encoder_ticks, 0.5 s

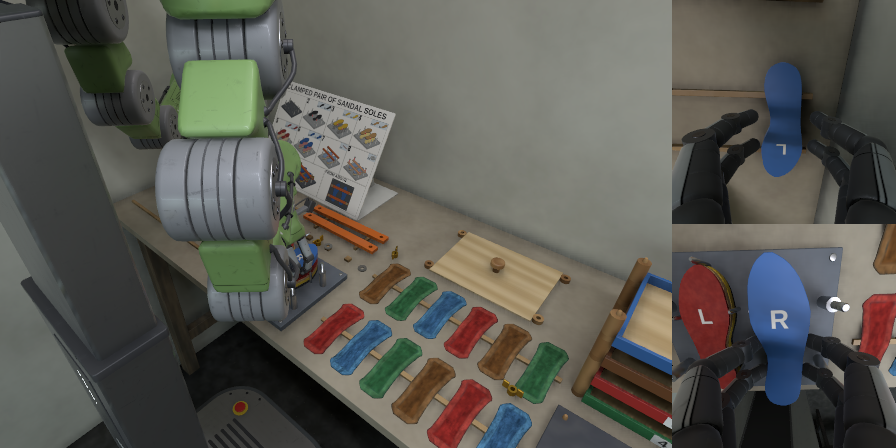R joints -43 -54 56 95 138 121 -89, 240 -51 70, 0 -1 -100, 1 -100 1, 43, tips 18 -30 146, 18 29 146, -18 26 145, -18 -26 146. L joints 45 13 23 60 140 118 6, 417 533 49, 0 0 -100, -1 100 0, 55, tips 18 36 146, 18 -36 146, -18 -36 146, -18 36 146. Torso joints 797. Base. Camera -216 -621 709, 59 55 -59, 67 -74 -1
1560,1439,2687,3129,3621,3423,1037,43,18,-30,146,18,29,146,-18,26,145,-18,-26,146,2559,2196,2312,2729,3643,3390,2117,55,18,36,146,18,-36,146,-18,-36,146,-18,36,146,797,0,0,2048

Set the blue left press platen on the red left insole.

1556,1454,2662,3137,3630,3416,1046,28,18,-19,144,18,15,142,-18,16,143,-18,-15,142,2558,2168,2389,2639,3673,3334,2142,56,18,35,146,18,-35,147,-18,-36,146,-18,36,146,797,0,0,2048
